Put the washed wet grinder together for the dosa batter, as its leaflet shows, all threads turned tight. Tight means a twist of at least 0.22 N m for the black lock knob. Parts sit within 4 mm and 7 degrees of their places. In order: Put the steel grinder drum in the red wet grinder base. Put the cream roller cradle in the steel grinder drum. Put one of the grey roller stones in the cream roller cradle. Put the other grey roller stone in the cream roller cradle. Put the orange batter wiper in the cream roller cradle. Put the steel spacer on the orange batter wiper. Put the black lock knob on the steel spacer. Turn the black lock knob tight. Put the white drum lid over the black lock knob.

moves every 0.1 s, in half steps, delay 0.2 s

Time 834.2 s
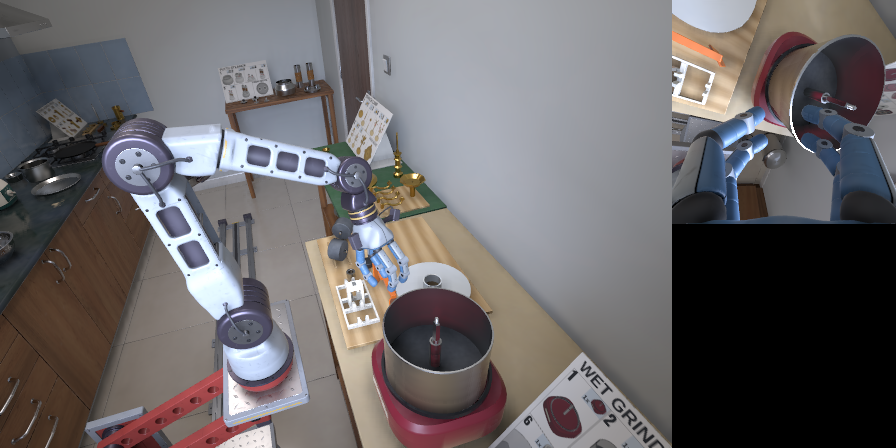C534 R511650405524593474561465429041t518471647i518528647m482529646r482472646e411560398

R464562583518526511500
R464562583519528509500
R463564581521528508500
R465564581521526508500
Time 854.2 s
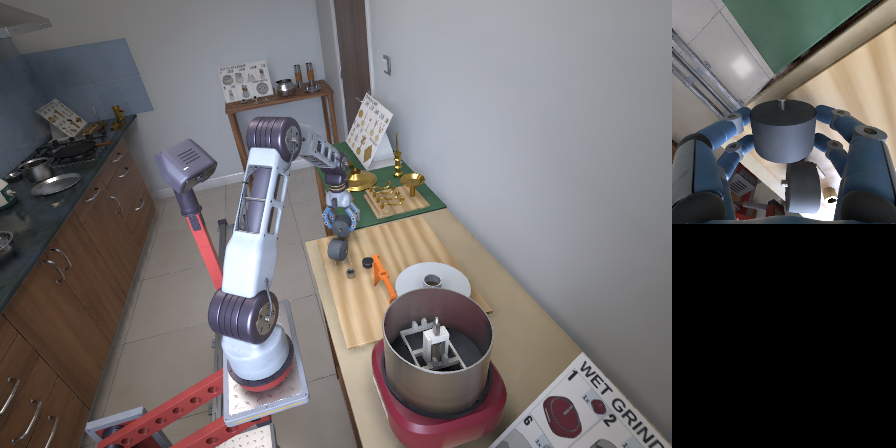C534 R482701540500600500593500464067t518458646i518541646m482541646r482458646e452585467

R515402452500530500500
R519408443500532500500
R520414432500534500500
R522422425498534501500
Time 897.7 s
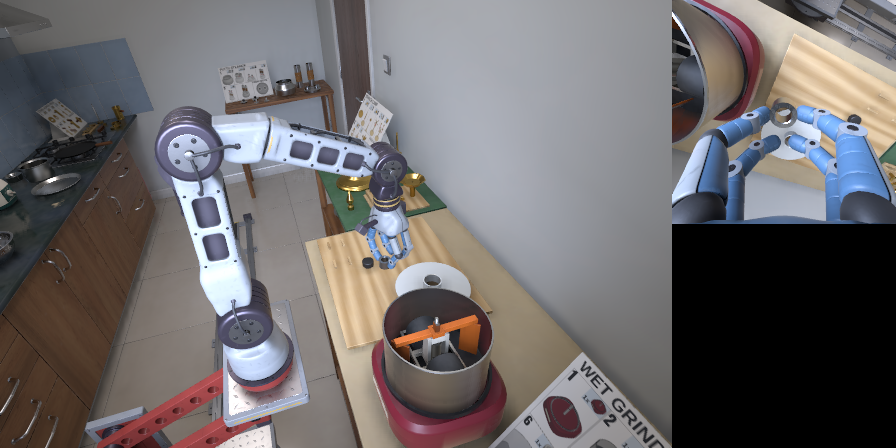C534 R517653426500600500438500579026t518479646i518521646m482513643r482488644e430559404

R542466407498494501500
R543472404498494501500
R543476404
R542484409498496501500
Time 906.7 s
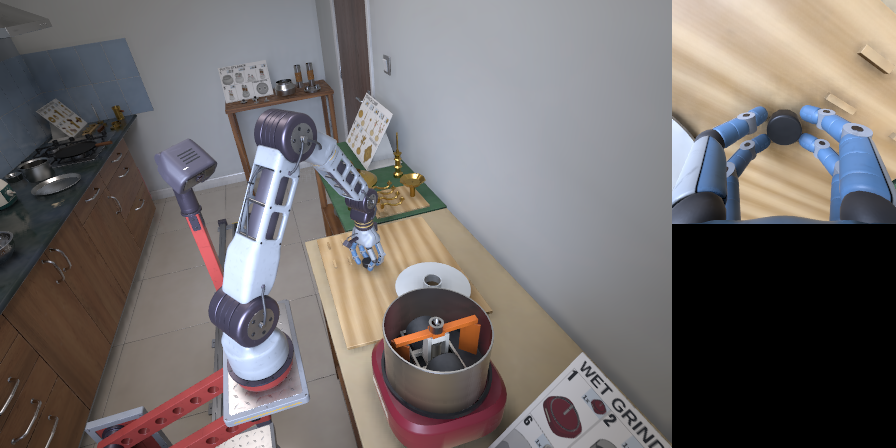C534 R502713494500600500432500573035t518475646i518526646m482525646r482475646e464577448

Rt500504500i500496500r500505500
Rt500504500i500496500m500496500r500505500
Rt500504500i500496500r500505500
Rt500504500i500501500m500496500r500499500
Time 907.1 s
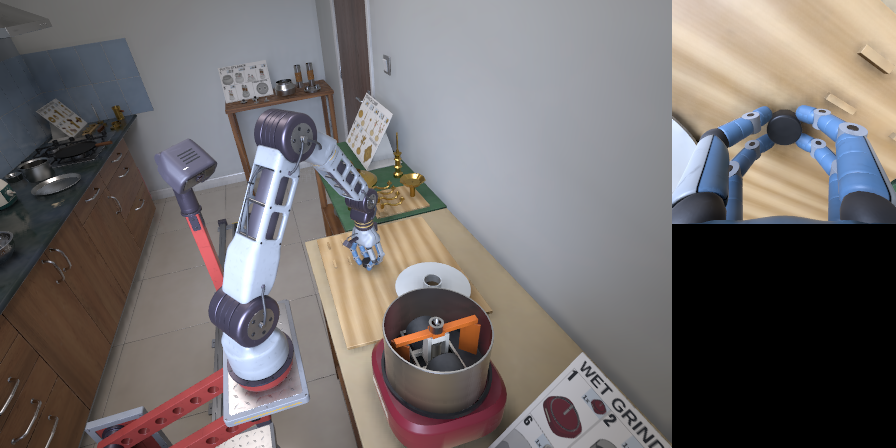C534 R502713494500600500432500573025t518480646i518521646m482521646r482481647e464577448

Rt500505498i500492497m500493498r500509497
Rt500517492i500473488m500474489r500527487
Rt500528484i500458476m500460476r500541474
Rt500530482i500456472m500457472r500543470
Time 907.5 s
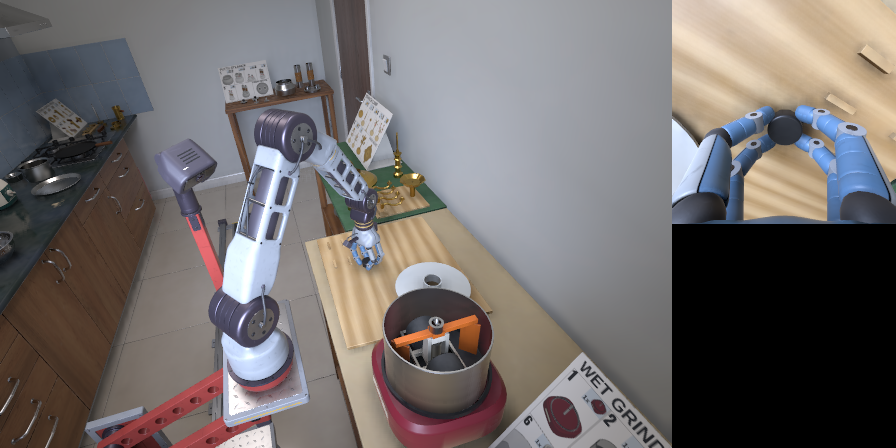C534 R502713494500600500432500573021t518483646i518520646m482519646r482484646e464577448

Ri500458473m500459473r500542471
Rt499528484m500460474
hold
hold
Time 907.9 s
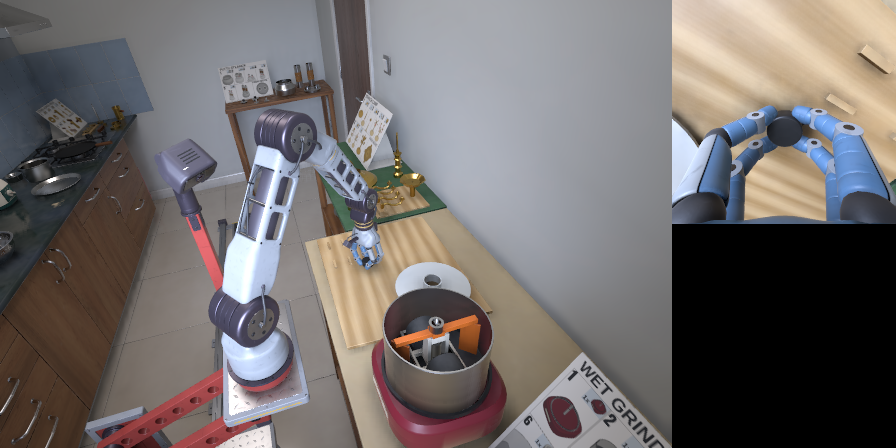C534 R502713494500600500432500573015t520486644i518517645m482515645r482486645e464577448

R499490498
R502478493
R506462477
R511450459
R516438441
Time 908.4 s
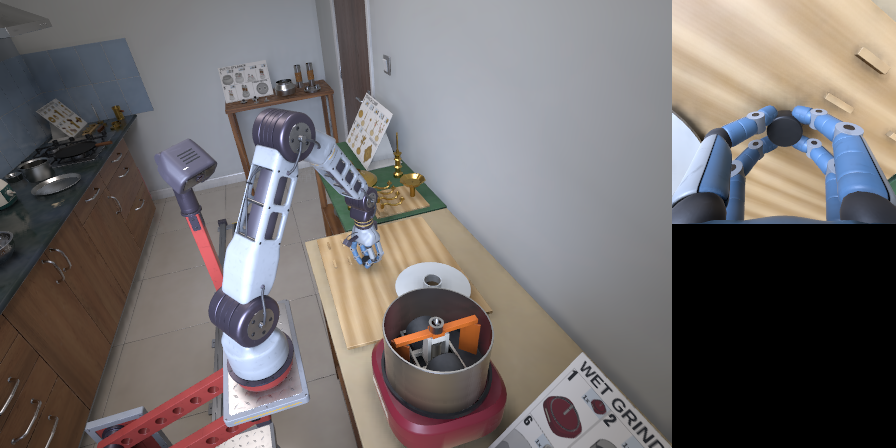C534 R502712494500600500432500573015t520486644i518517645m482515645r482486645e463576447

R519430428
R521426421
R522430419
R522432417
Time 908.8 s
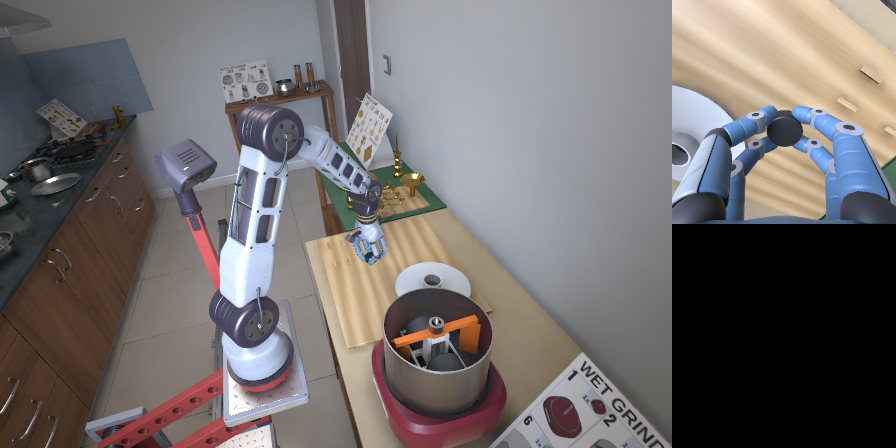C534 R505698482500600501432500573015t520486644i518517645m482515645r482486645e457569434

R521432415
R523434414498498501500
R525436414
R525438414498500501500
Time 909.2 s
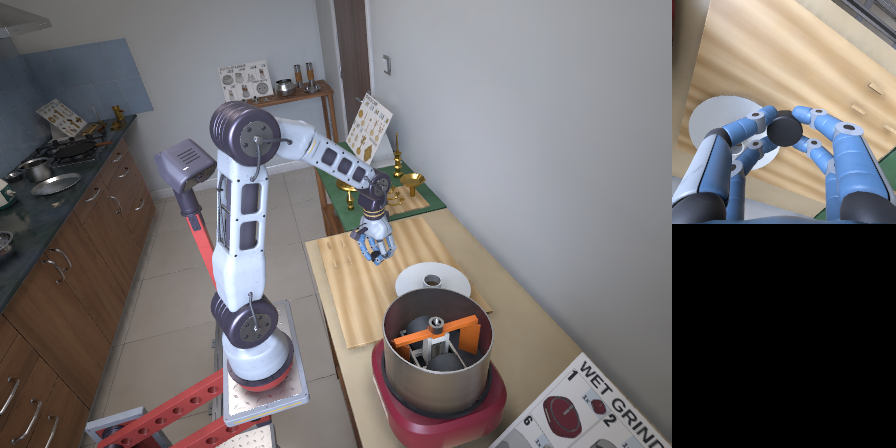C534 R509684466500600501432499573015t520486644i518517645m482515645r482486645e449563419

R524438412
R526440409
R526440409t498527485i501458473m501460473r501541472
R526444409
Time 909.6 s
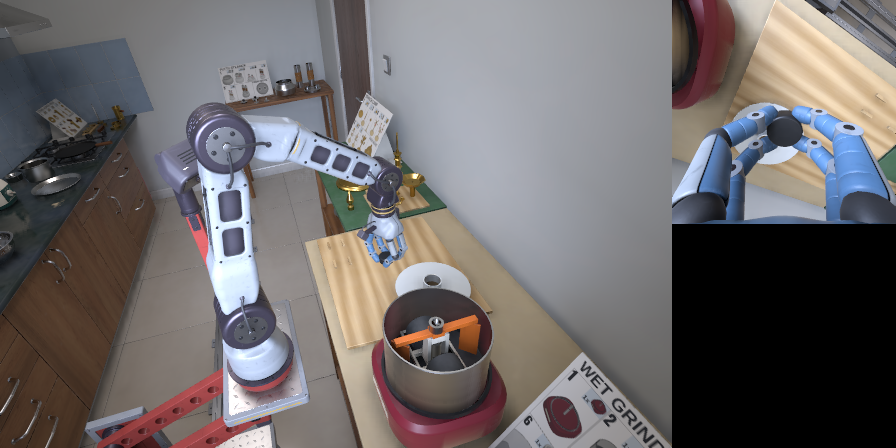C534 R515671447500600501431499572015t520486644i518517645m482515645r482486645e440560409

R527446407
R527448407
R527448405i501458473m501460473r501541473
R528452402i501458473m501460473r501541473
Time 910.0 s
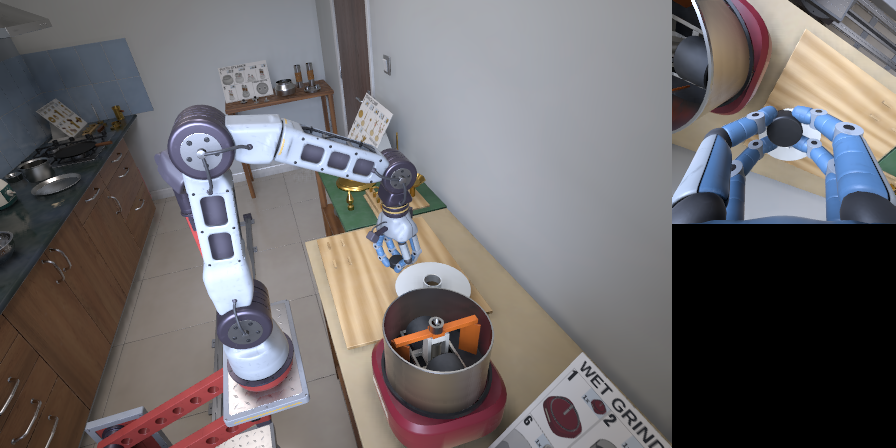C534 R521656425500600501431499572015t519486644i518517645m482515645r482486645e435559405

R528456402i501458473m501460473r501541473
R527462400i501458473m501460473r501541473
R529470400i501458473m501460473r501541473
R529484404i501458473m501460473r501541473
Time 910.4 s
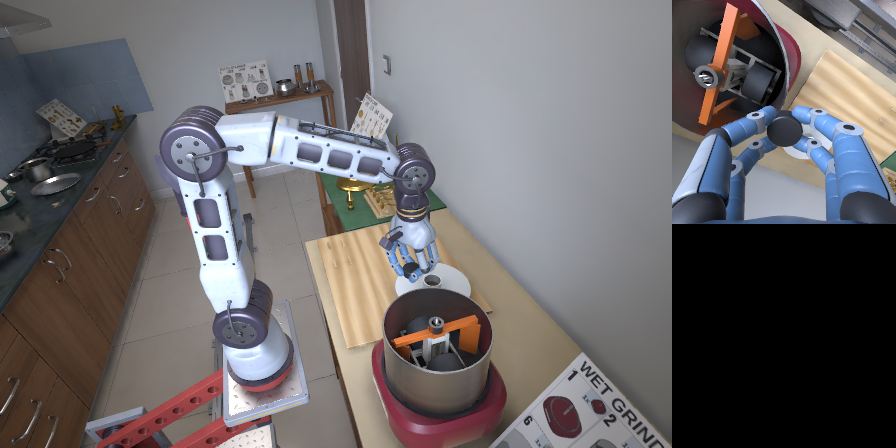C534 R526647407500600501431499572015t519486644i518517645m482515645r482486645e435559403

R525502414i501458473m501460473r501541473
R518524439i502458473m502460473r502541473
R509538466i502458473m502460473r502541473
R504534484i502458473m502460473r502541473
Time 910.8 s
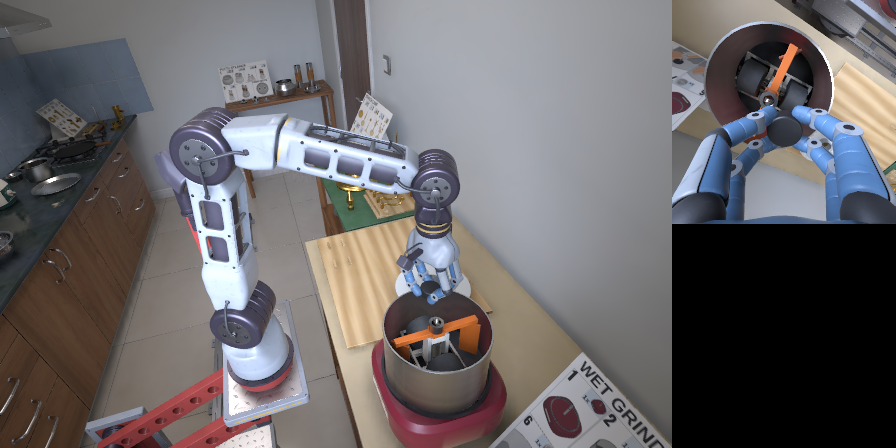C534 R532642383500600501431499572015t519486644i518517645m482515645r482486645e441560400

R501522496i502458473m502460473r502541473
R500510500i502458473m502460473r502541473
Ri502458473m502460473r502541473
Ri502458473m502460473r502541473
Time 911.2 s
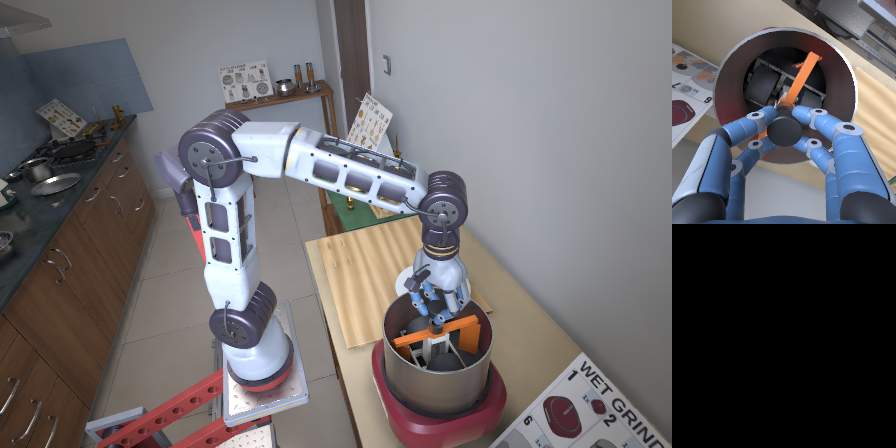C534 R534648378500600501431499572015t519486644i518517645m482515645r482486645e445561398

Ri502458473m502460473r502541473
Ri502458473m502460473r502541473
Ri502458473m502460473r502541473
Ri502458473m502460473r502541473
Ri502458473m502460473r502541473
Ri502458473m502460473r502541473
Rt498527485i502458473m502460473r502541473
R500502500i502458473m502460473r502541473
R500508500498500501500i502458473m502460473r502541473
R501514502i502458472m502460472r502541473
R501516502i502458472m502460472r502541473
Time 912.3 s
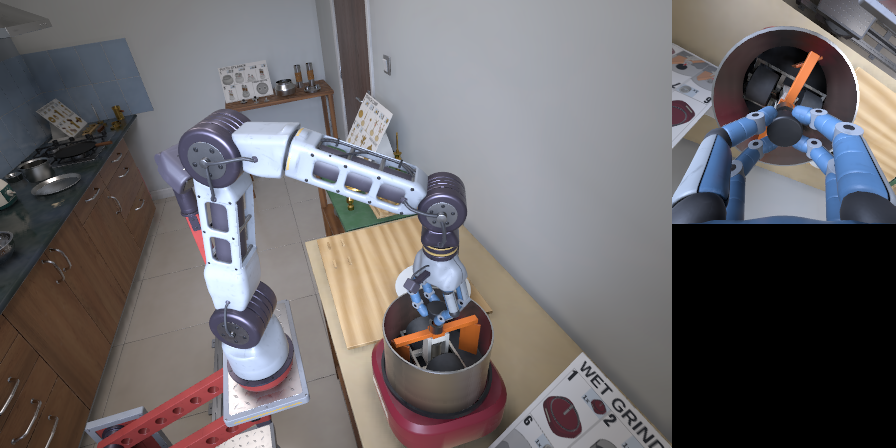C534 R534649379500600500431500572015t519486644i518517645m482515645r482486645e445561398

R500514500i502458473m502460472r502541473
R500512500i502458473m502460473r502541473
R500510500i502459473m502460473r502541473
R500506500i502459473m502460473r502541473
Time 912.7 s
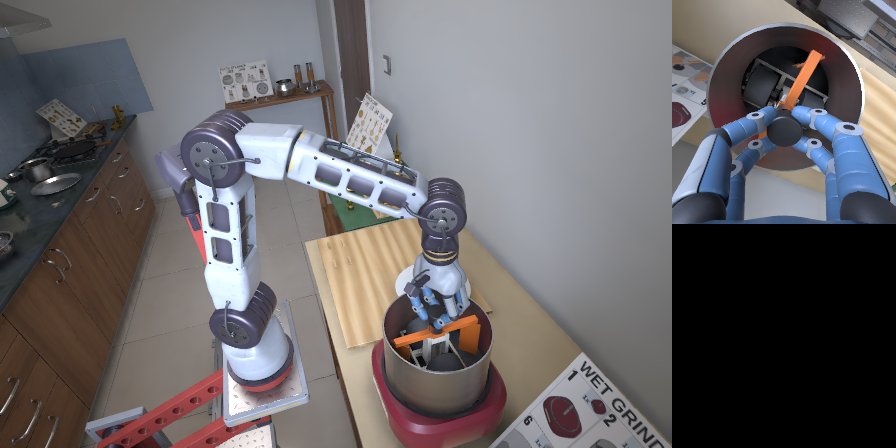C534 R534652379500600500431500572015t519486645i518517645m482515645r482486645e446561398

Ri502459473m502460473r502541473
Ri502459473m502460473r502541473
Ri502459473m502460473r502541473
R500504500500504500500i502459473m502460473r502541473
R500504500500522500500i502459473m502460473r502541473
R500502500500546500500i502459473m502460473r503541473
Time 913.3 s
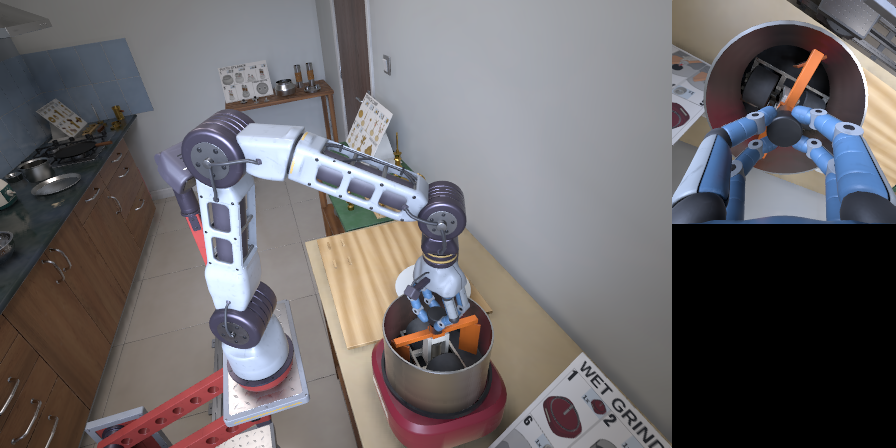C534 R534654379500600500431500572015t519486645i518516645m482515645r482486645e446561398

R500502500500576500500i503459473m502460473r503541473
R500502500500600500500i503459473m503460473r503541473
R500502500500610500500i503459473m503460473r503541473
R500502500499610498500i503459473m503460473r503541473
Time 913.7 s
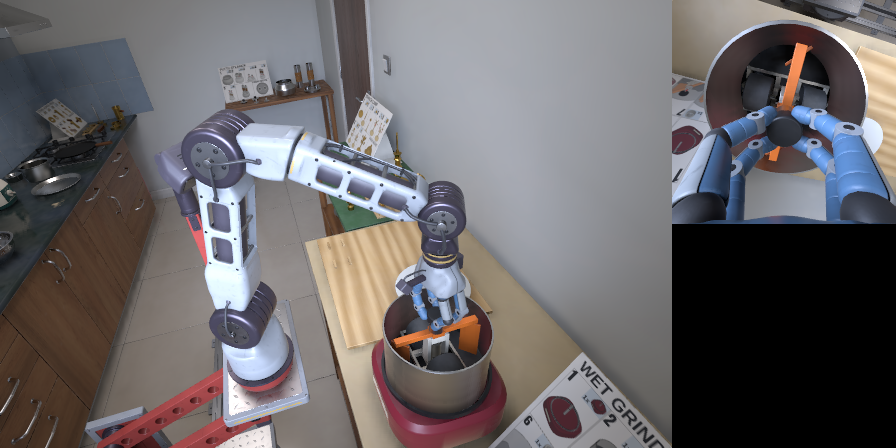C534 R534654379500600500451500587015t519486645i518516645m482515645r482486645e446561398

R500502500499610498500i503459473m503460473r503541473
R500502500502612499500i503459473m503460473r503541473
R501502502502612499500i503459474m503460473r503541474
R501502502499610498500i503459474m503460473r503541474
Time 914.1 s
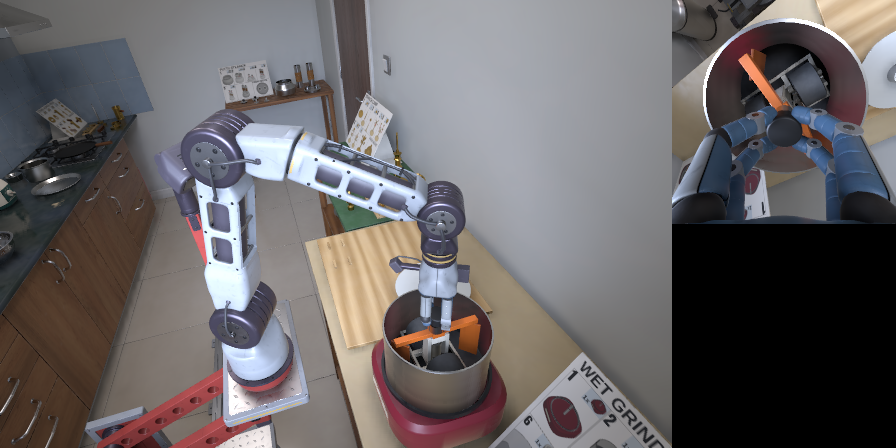C534 R534654379500600499529501596015t519486645i518516645m482515645r482486645e446561398

R502502501499610498500i503459474m503460473r503541474
R502502501501610498500i503459473m503460473r503541473
R502502501501610498500i503459474m503460473r503541473
R502502501499610498500i503459474m503460473r503541473
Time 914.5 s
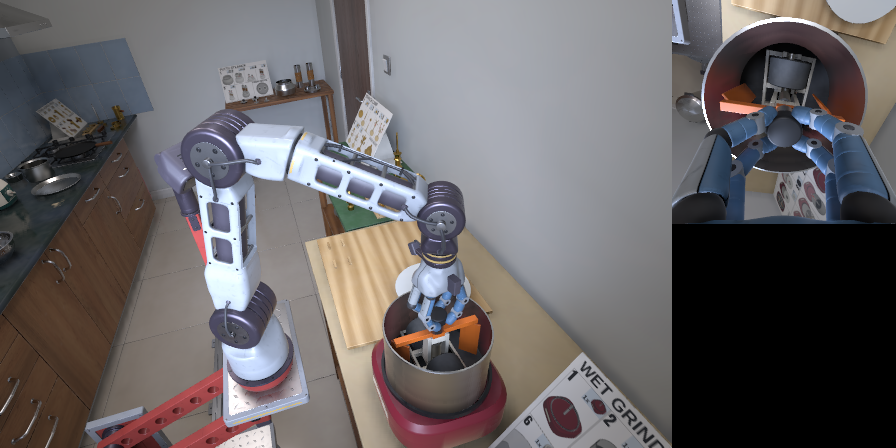C534 R533654379500600499590500543015t519486645i518516645m482515645r482486645e446561398

R502502501499610498500i503459473m503460472r503541473
R502502501501610498500i503459473m503460472r503541473
R502502499501610498500i503459473m503460472r503541473
R502502499499610498500i503459473m503460472r503541473
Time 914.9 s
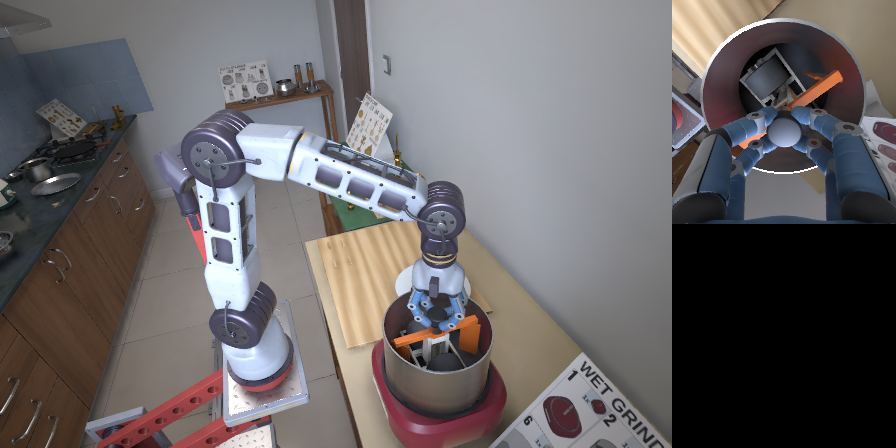C534 R533654379500600499593500463015t519486645i518516645m482515645r482486645e446561398

R502502499499612498500i503459474m503460473r503541474
R502502499499612498500i503459473m503460472r503541473
R502502499499610498500i503459473m503460472r503541473
R502502499499610498500i503459473m503460472r503541473
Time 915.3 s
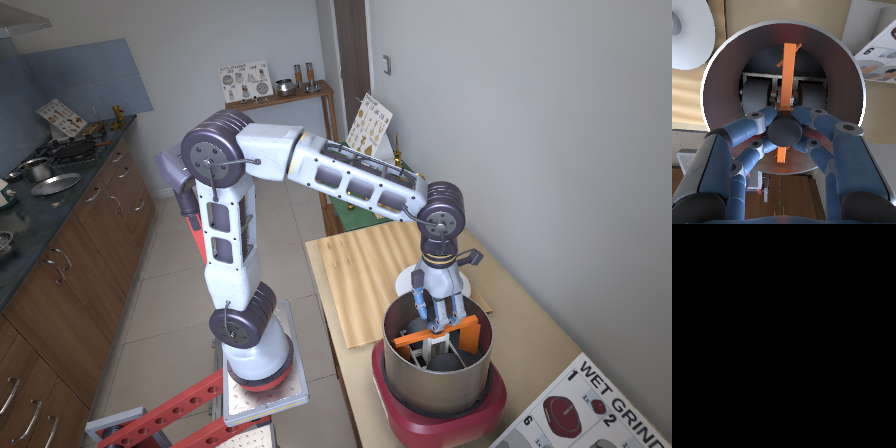C534 R533654379500600500525500403015t519486645i518516645m482515645r482486645e446561398

R502502499499610498500i503459474m503460473r503541474
R502502499500610500500i503459474m503460473r503541474
R501502498500610500500i503459474m503460473r503541474
R501502498499606498500t498527485i503459473m503460472r503541473
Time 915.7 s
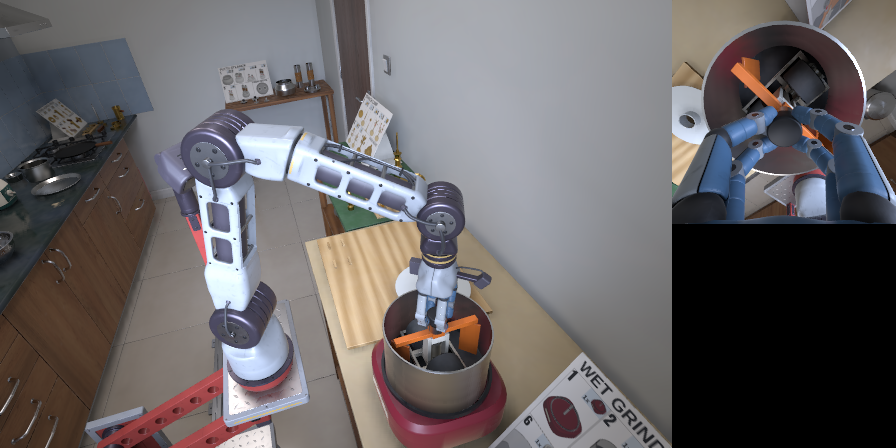C534 R533654379500600500445500416015t519486645i518516645m482515644r482486645e446561398

R501502498499588498500i503459473m503460472r503541473
R501500498500564500500i503459473m503460472r503541473
R502500499498534501500i503459474m503460473r503541474
Ri503459473m503460472r503541473
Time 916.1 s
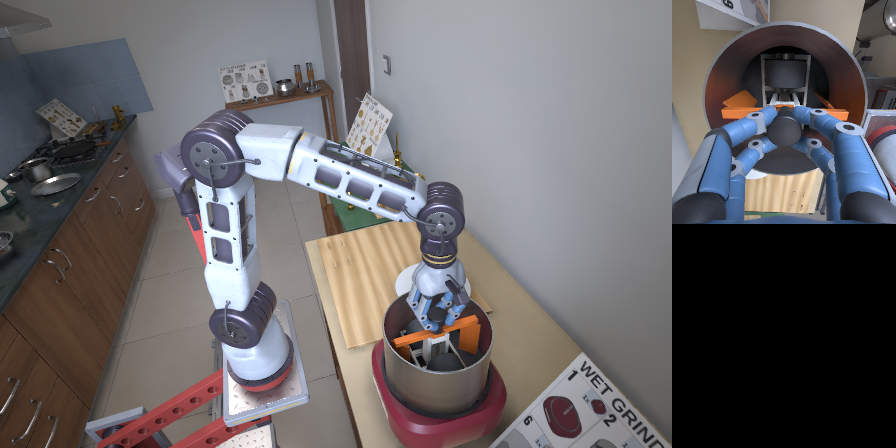C534 R534654379501600500403501477015t519485645i518516645m482515644r482486645e446561398

Ri503459473m503460472r503541473
R499500498500500500500i503459473m503460472r503541473
Rt499521489i503467482m503468481r503533482
Rt499508497i501488495m501488495r501512495
Rt500499500i500500501m500500501r500501500
R501502498500498500500m500501500r500501500
Ri500500499r500501500
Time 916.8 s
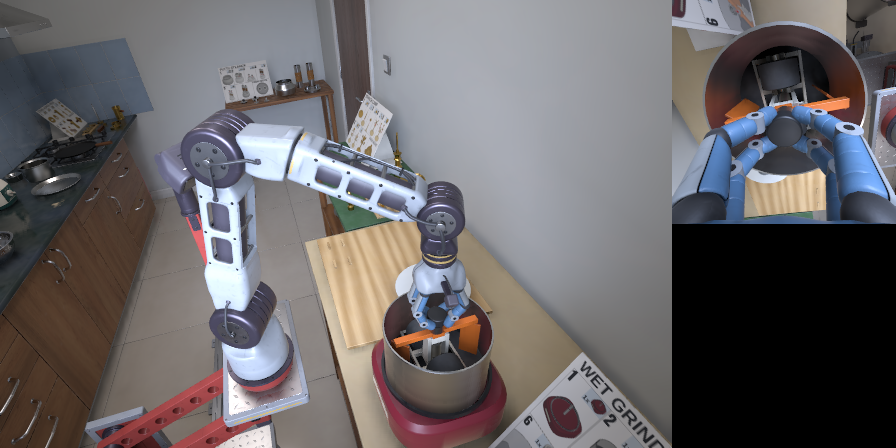C534 R534654379500600500400500492016t519485645i518517645m482516645r482486645e446561398

R500502500498496501500t500500499i500500499r500500499
R500502500498492501500t500498499i500502499m500501499r500498499
R499502498500476500500t500492500i500507500m500507500r500491500
R499502498500452500500t499489501i500509501m500510501r500488501
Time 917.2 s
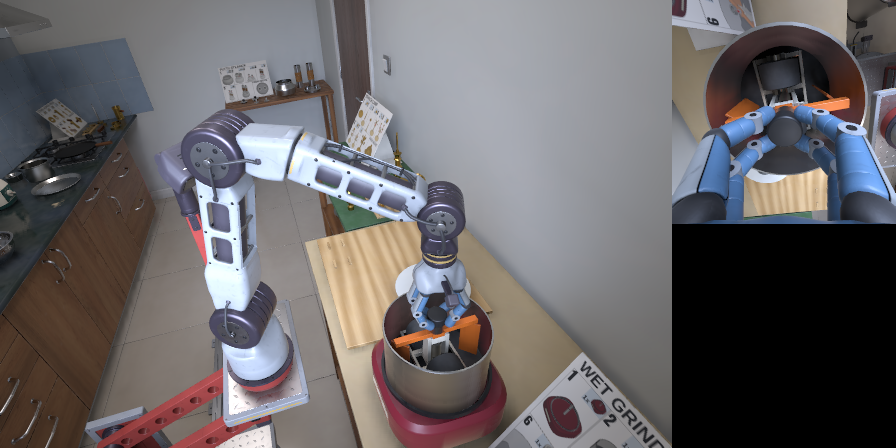C534 R534654379500600500400500491021t519483645i518519645m482518645r482484646e446561398

R500500500501424502500t499491502m500510502r500488501
R500500500501402502500t499496501i500503501m500506501r500495501
R502500499500394500500t500500501m500501501r500499501
R500500500500392500500r500502500
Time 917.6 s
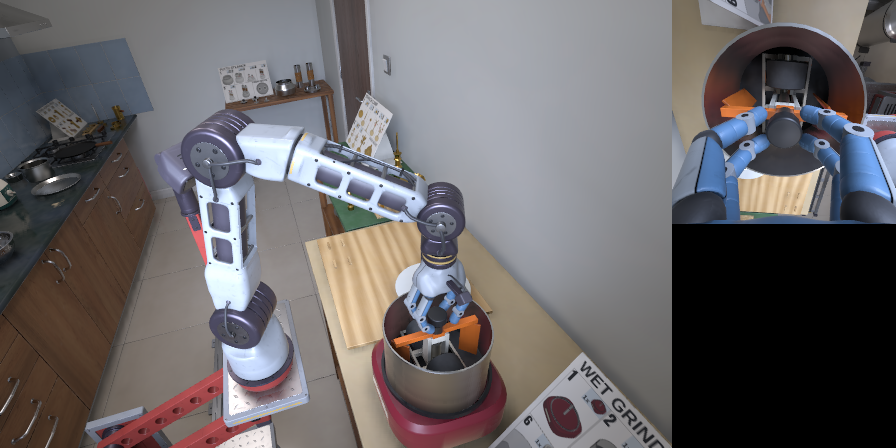C534 R534654379500600500410500457038t518473646i518527646m482526646r482473646e446561398

R500500500498390501500
R500500500498390501500r500501500
R500500500500392500500
R500500500501392502500
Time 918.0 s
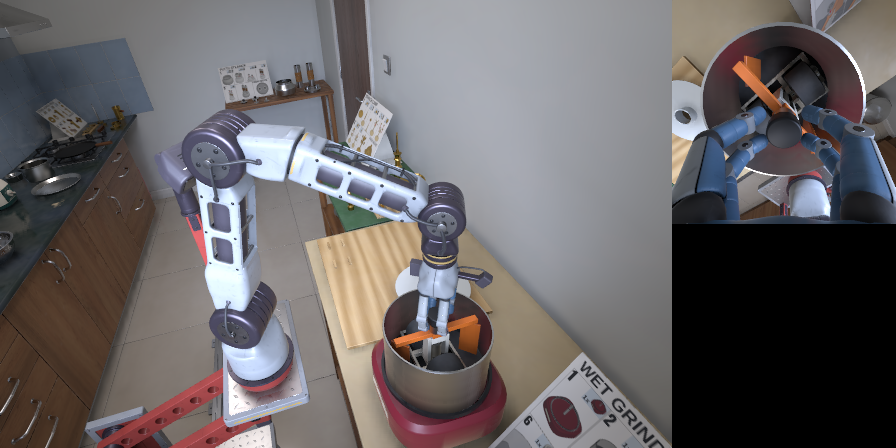C534 R534654379500600500459500409039t518473646i518528646m482528647r482472646e446561398

R500500500501390502500
R500500500500390500500
R500500500500392500500
R500500500499392502500
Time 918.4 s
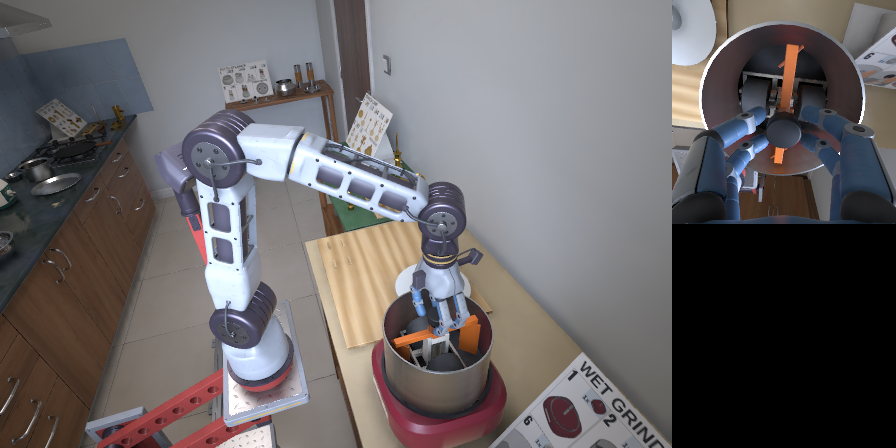C534 R534654379500600500549500413039t518473647i518527646m482527647r482473647e446561398

R500500500499390502500
R500500500500390500500
R500500500500392500500
R500500500501392502500
